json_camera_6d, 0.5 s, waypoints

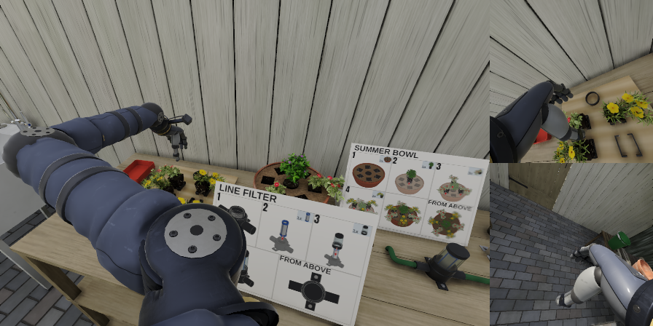R 406 583 -341, 2 79 61, 82 34 -46, 86, tips 15 -4 124, 21 97 126, 4 97 125, -13 98 122, -28 98 106. L -253 -45 824, 5 82 56, -5 57 -82, 72, tips 15 -3 125, 21 -90 125, 4 -90 125, -13 -91 122, -27 -93 108. Base. Head 70 35. Camera 649, 0 -82 -57
{"right": {"position": [0.406, 0.583, -0.341], "rotation": [0.572, -0.515, 0.638, 0.820, 0.336, -0.463], "gripper": 0.086, "thumb": [0.015, -0.004, 0.124], "index": [0.021, 0.097, 0.126], "middle": [0.004, 0.097, 0.125], "ring": [-0.013, 0.098, 0.122], "little": [-0.028, 0.098, 0.106]}, "left": {"position": [-0.253, -0.045, 0.824], "rotation": [0.998, -0.015, -0.069, -0.048, 0.566, -0.823], "gripper": 0.072, "thumb": [0.015, -0.003, 0.125], "index": [0.021, -0.090, 0.125], "middle": [0.004, -0.090, 0.125], "ring": [-0.013, -0.091, 0.122], "little": [-0.027, -0.093, 0.108]}, "base": [0.000, 0.000, 0.000], "head": [1.225, 0.612]}

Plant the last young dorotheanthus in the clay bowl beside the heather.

{"right": {"position": [0.407, 0.583, -0.340], "rotation": [0.571, -0.519, 0.636, 0.820, 0.332, -0.466], "gripper": 0.086, "thumb": [0.015, -0.004, 0.124], "index": [0.021, 0.097, 0.126], "middle": [0.004, 0.097, 0.125], "ring": [-0.013, 0.098, 0.122], "little": [-0.027, 0.098, 0.106]}, "left": {"position": [-0.344, -0.037, 0.871], "rotation": [0.963, 0.125, -0.238, -0.267, 0.547, -0.794], "gripper": 0.072, "thumb": [0.015, -0.003, 0.125], "index": [0.021, -0.091, 0.125], "middle": [0.004, -0.090, 0.125], "ring": [-0.013, -0.091, 0.122], "little": [-0.028, -0.093, 0.108]}, "base": [0.000, 0.000, 0.000], "head": [1.225, 0.612]}
